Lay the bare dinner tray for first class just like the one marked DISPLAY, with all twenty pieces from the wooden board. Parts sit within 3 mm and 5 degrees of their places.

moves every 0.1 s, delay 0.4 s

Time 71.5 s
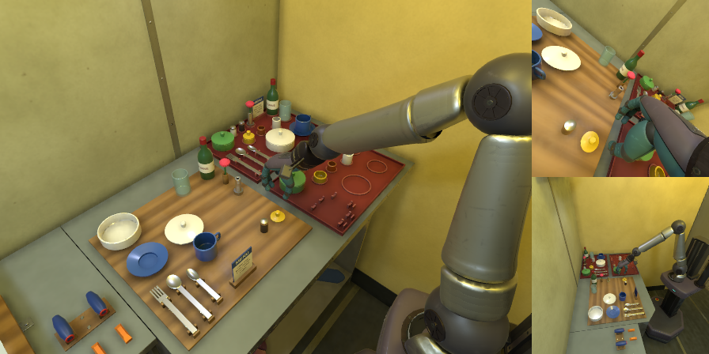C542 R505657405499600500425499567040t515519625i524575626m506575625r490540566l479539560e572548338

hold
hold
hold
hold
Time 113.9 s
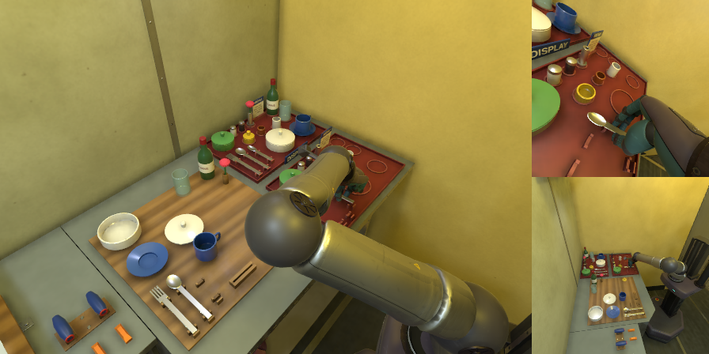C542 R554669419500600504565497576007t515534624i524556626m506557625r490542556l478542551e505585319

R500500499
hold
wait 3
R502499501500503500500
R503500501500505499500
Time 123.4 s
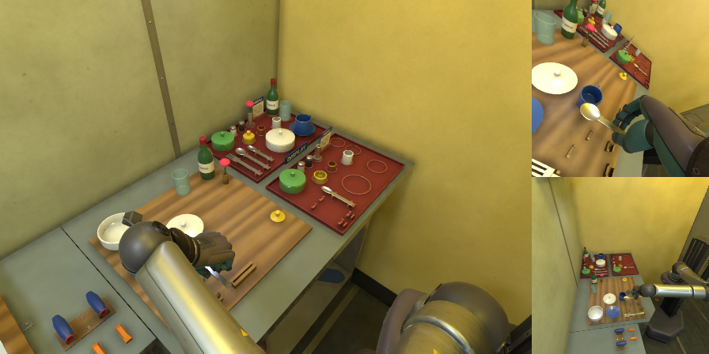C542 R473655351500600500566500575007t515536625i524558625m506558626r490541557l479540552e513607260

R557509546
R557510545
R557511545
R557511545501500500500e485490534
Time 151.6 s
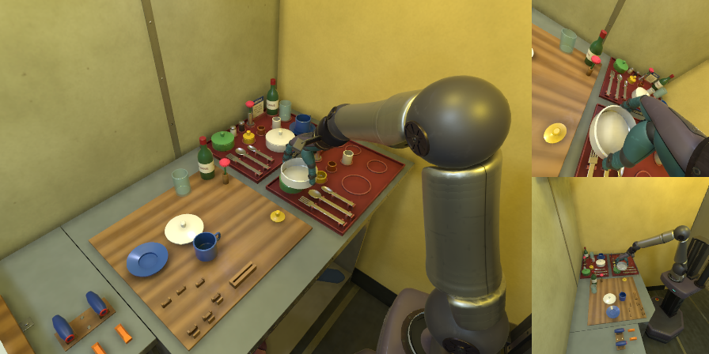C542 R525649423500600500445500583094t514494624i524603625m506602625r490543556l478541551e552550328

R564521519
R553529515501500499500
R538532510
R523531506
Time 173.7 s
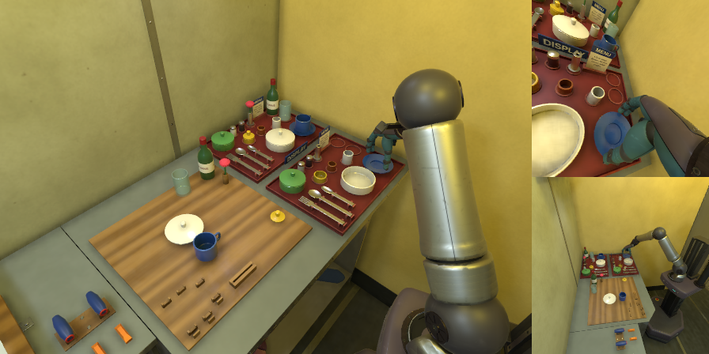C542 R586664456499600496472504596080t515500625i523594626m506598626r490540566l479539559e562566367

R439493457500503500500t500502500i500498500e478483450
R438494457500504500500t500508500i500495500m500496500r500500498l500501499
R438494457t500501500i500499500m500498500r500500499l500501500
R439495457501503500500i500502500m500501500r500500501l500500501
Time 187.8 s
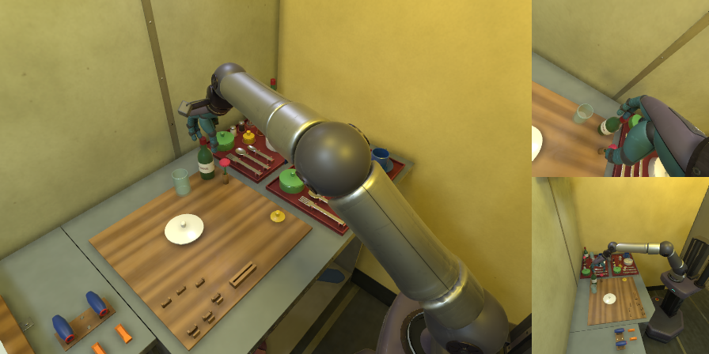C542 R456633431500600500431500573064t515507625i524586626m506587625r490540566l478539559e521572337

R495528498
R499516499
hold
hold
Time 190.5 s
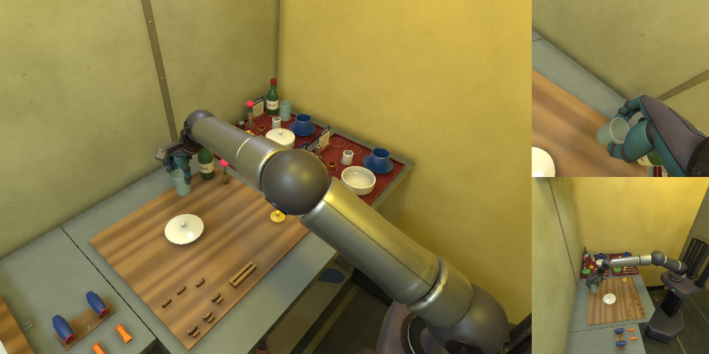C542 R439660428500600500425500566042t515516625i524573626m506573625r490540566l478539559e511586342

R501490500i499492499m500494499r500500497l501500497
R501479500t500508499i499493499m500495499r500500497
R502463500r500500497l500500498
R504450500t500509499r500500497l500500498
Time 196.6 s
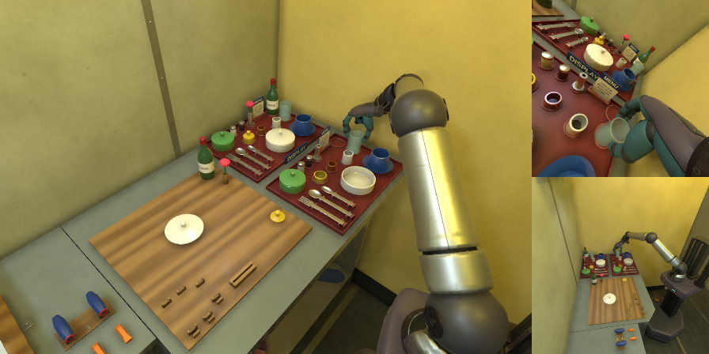C542 R574661480501600502425500566039t515518624i523572625m506572625r490543556l478541551e570583384

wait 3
R501500499t500507499i500497500m500497499
Rt500501500i500500501m500499500
Rt500498500i500502500m500502500
Rt500496500i500504500m500504500
Rt500494500i500507499m500508500r500499502l500499502
Rt500496500m500507500r500496503l501497503
Rt500499500r500499505l501499505
Ri500501500r500499503l500499503
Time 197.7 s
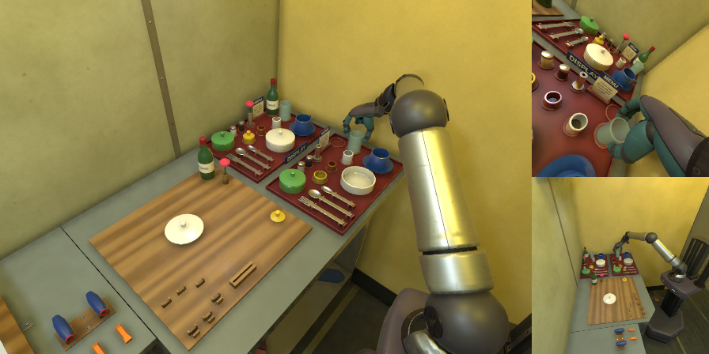C542 R574661480501600502425500566044t515516624i524575626m506574625r490543556l478541551e570583384

R499495498r500500502l500500502
R499488498r500501503l500500502
R494477496r500501504
R485467493500501501500l501500502
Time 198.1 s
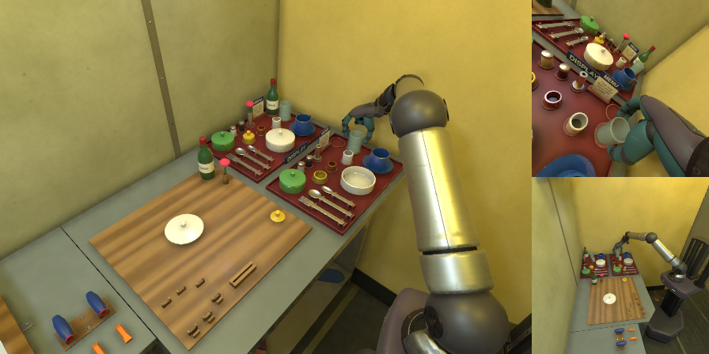C542 R574661480501600502425500566053t515512624i524581625m506581625r490541560l479539555e570583384

R471463487500502501500l501500502
R455466481500504500500r500499501
R442472475500504500500l500500501
R435479472500505500500r500499501e462474465
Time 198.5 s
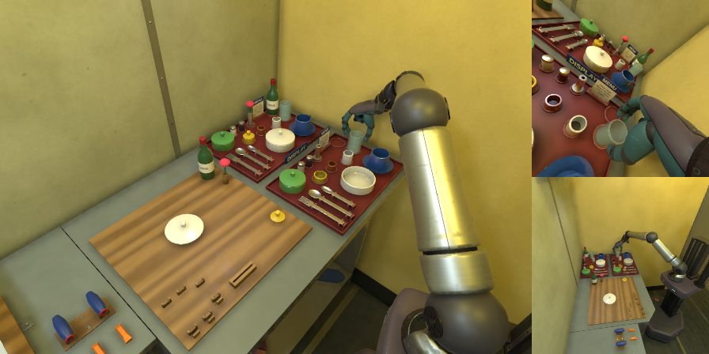C542 R573657480501600502425500566053t515513624i524581625m506581625r490542564l478539557e570582383

R432486471500505500500e462478465
R431491470499505500500e463482465
R430494470499505500500
R430496470500505500500
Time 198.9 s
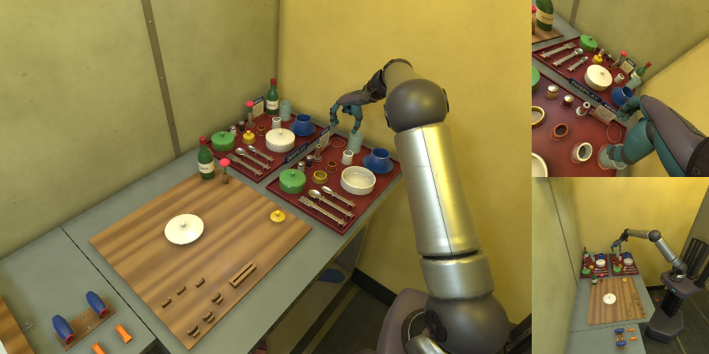C542 R559647474500600502427499569053t515513624i524581625m506581625r490541566l479539559e563574375

R430497470500505500500
R430498470500505501500
R430499470500505501500
R430500470500505500500
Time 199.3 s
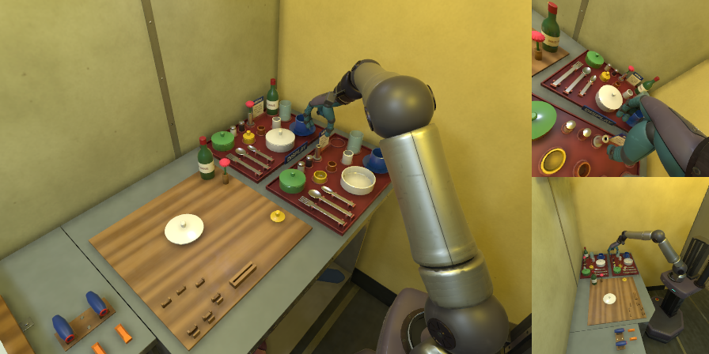C542 R537644465500600501432500573053t515513624i524581625m506581625r490540566l479539559e551567364

R430501470500505500500e466505471
R429501470500505500500e464508472
R430502470500505500500e464512473
R430503470500505500500e465514474
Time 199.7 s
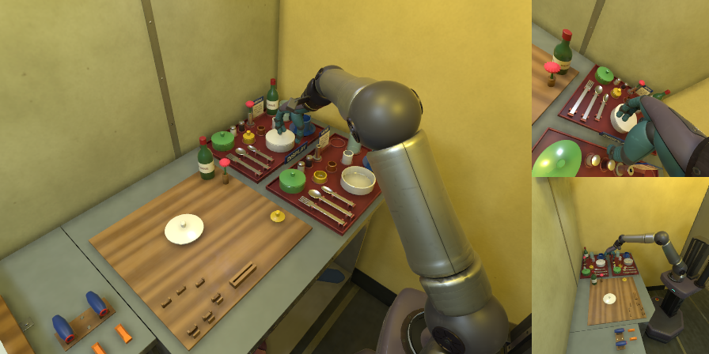C542 R511644455500600501436500577053t515513624i524581625m506581625r490540566l479539559e539565352

R434504472500504501500e466517476
R440506474500504501500e469518479
R452507480
R466508485500502500500
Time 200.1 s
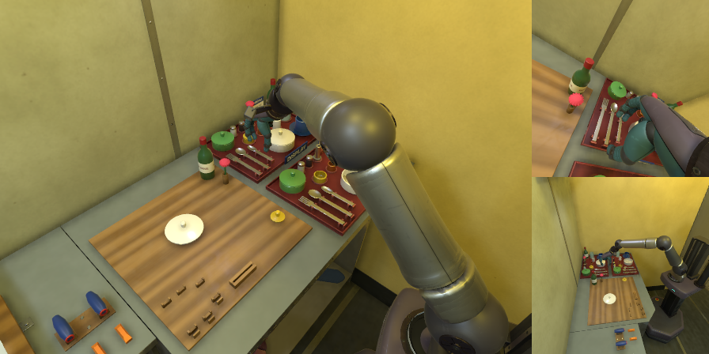C542 R492645446500600500440500580053t515513624i524581625m506581625r490540566l479539559e531566345

R480507491
R491505495500501500500
hold
hold
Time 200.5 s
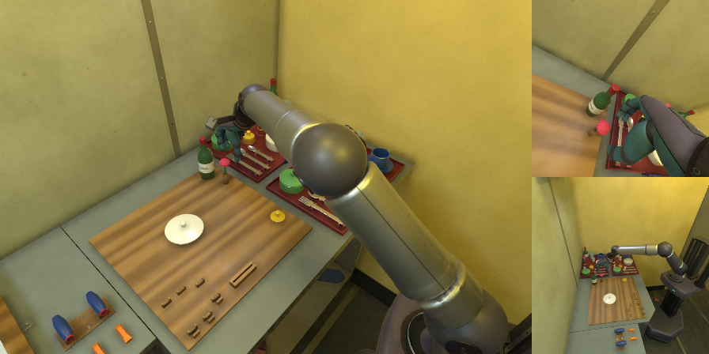C542 R473647439500600500444500583053t515513624i524581625m506581625r490540566l479539559e521572338

hold
hold
hold
R501499500
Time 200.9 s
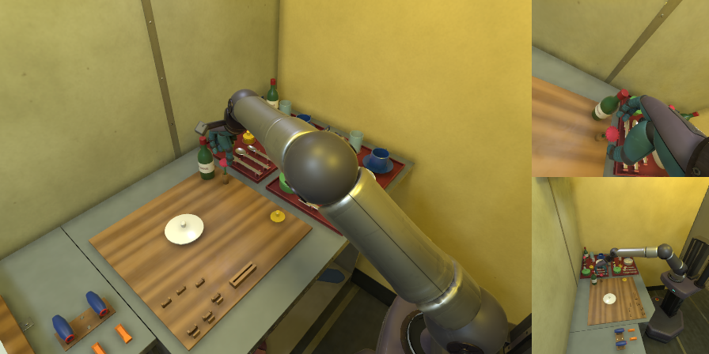C542 R469648437500600500445500583053t515513624i524581625m506581625r490540566l479539559e518574336

R501499501
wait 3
R502505499t500505500i500495500m500495500
R503511499
R504515499t500505500i500495500m500495500
R503515499t500504500i500496500m500495500
Rt500504500i500496500m500495500
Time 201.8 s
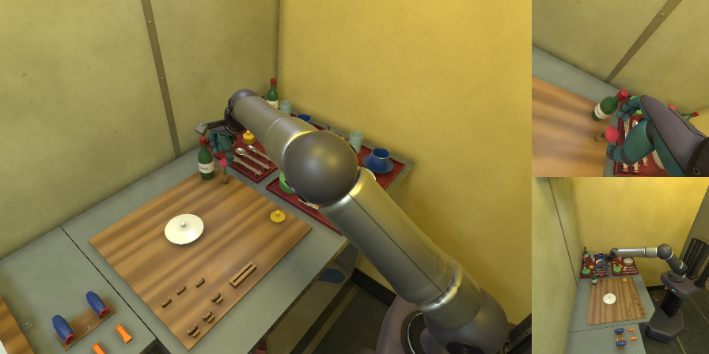C542 R469648437500600500445500583053t515513624i524581625m506581625r490540566l479539559e518574336

Rt500504500i500496500m500495500
R501501500t500504500i500496500m500495500
Rt500504500i500496500m500495500
Rt500504500i500496500m500495500
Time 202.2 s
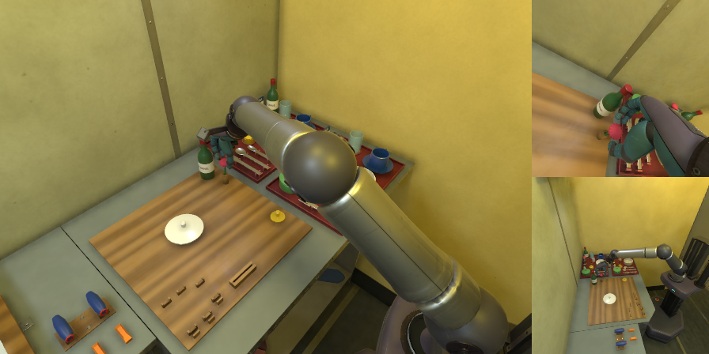C542 R470653437500600500445500583040t515519624i524574625m506574625r490540566l479539559e518574337

Rt500504500i500496500m500495500
Rt500504500i500496500m500495500
Rt500501500i500496500m500498500
Rt500499500i500496500m500501500
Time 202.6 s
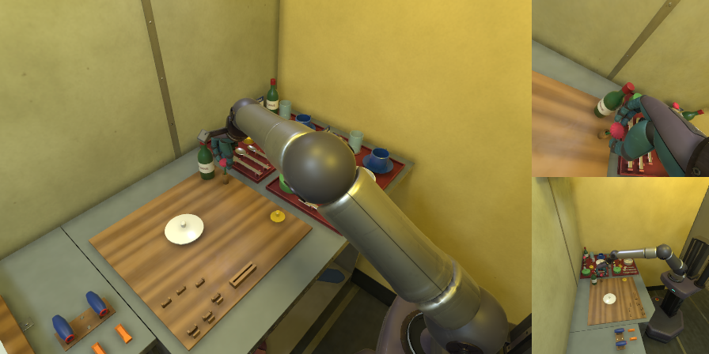C542 R470654437500600500445500583029t515524624i524569625m506567625r490540566l479539559e518575337

Rt500502499i500501500m500498499
Rt500507499i499500500m500497499r500500498l500500499
Rr500500497l501500498
Rt500505499r500500497l501500497
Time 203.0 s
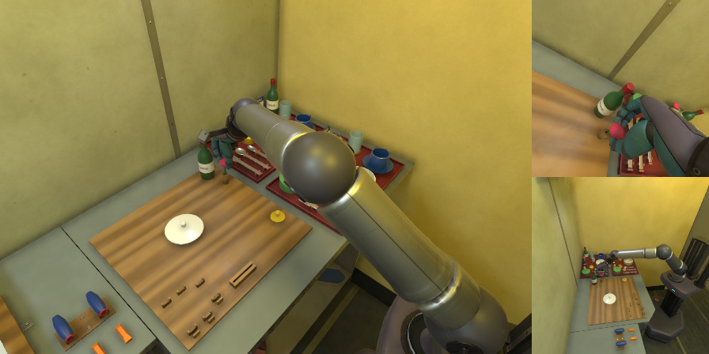C542 R470654437500600500445500583024t515525625i524565625m506564626r490540566l479539559e518575337

Ri500498499m500497499r500500497
Rt500503499l500501498
R501498500r500501498
R501492500
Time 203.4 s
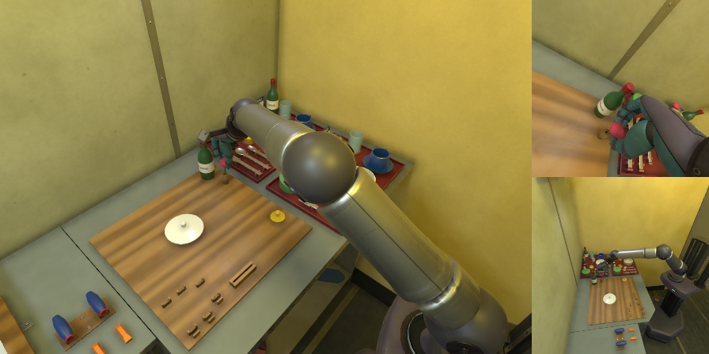C542 R470654437500600500445500583023t515527624i523565626m506564625r490540564l479539558e518575337

R501484500
R502471500
R505459501
R518453506499500500500
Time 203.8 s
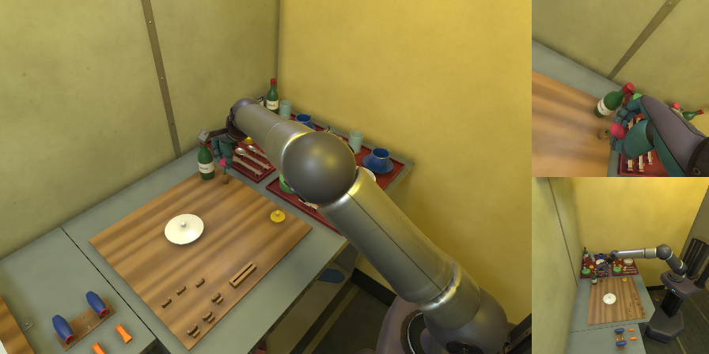C542 R470653437500600500445500583022t515527624i523565625m506563625r490541561l479540555e518575337

R533455513
R550465520e522484510
R560477524e523485515
R566488527499500500500e524488519
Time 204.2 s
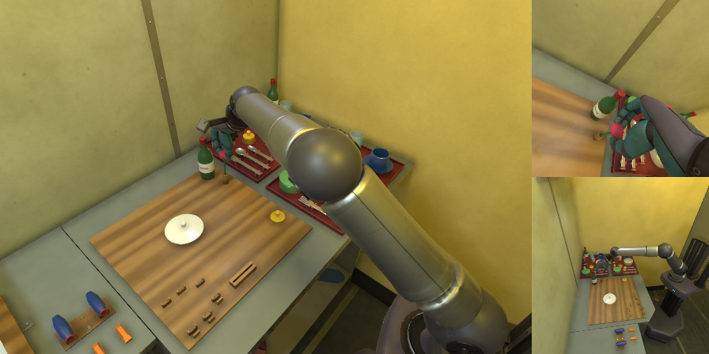C542 R471645437500600500445500583022t515527624i523565625m506563625r490541561l479540555e519573336

R568494528e526490522
R569498528499500500500e526493524
R569500528e525495525
R569503528499500500500e524498527
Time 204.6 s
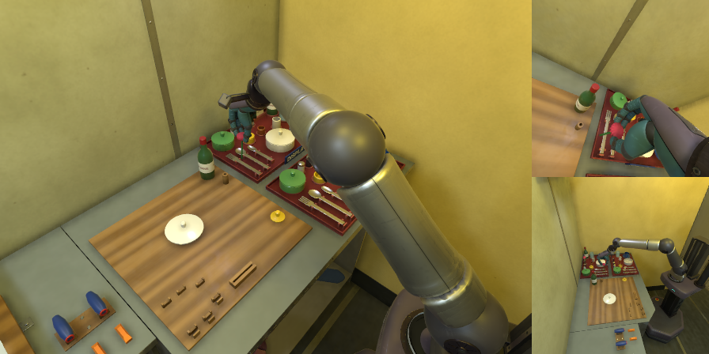C542 R486634444500600499445501583022t515527624i523565625m506563625r490541561l479540555e526567338

R569504528e524500528
R569505528e524503529
R567506527
R562508524
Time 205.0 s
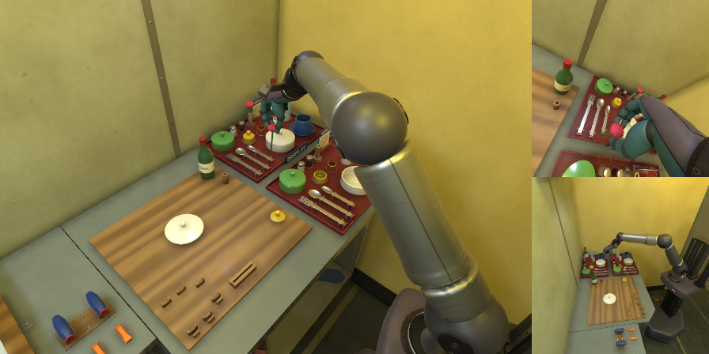C542 R507633453500600498445501583022t515527624i523565625m506563625r490541561l479540555e534564346

R553509520499500500500
R539509515
R526509509
R514507504
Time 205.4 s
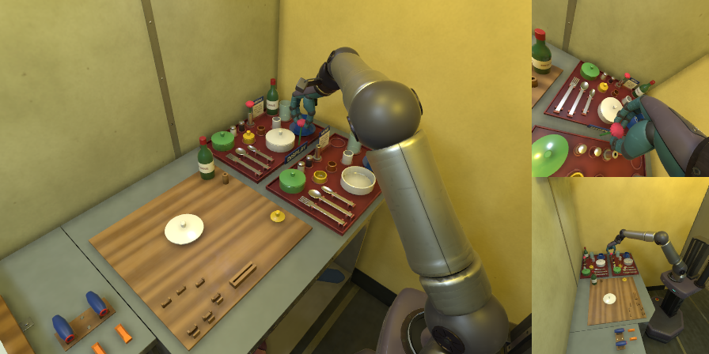C542 R529635462500600498445502583022t515527624i523565625m506563625r490541561l479540555e542565355

hold
hold
hold
hold
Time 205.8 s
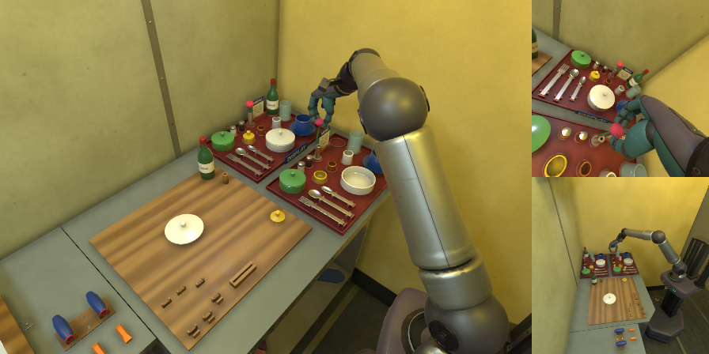C542 R541638467500600497445503583022t515527624i523565625m506563625r490541561l479540555e548567362

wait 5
R500498499502500498500
R500498499503500496500
R500500499
R500502499501500497500
hold
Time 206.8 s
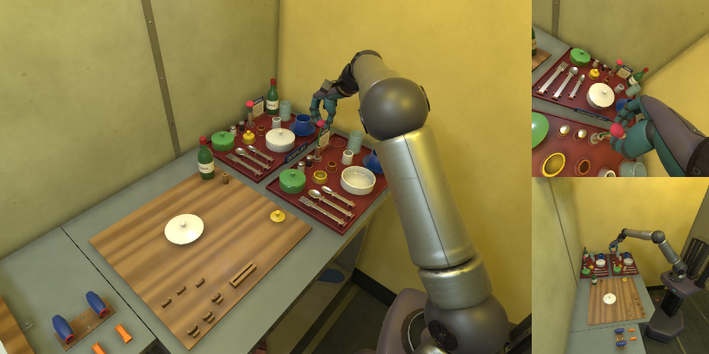C542 R542639467500600497445503583022t515527624i523565625m506563625r490541561l479540555e548567363

hold
hold
hold
R501502500
